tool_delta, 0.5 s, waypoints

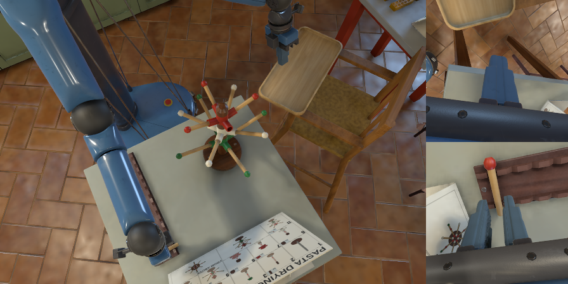R -174 984 70, 1 100 -2, -45 3 89, 20. L 201 881 641, 19 95 -23, 58 -30 -76, 0. Base. Camera 1859, -3 93 38, 100 3 0

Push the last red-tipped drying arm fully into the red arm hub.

R508497525497500500500 L500500500 B500500500
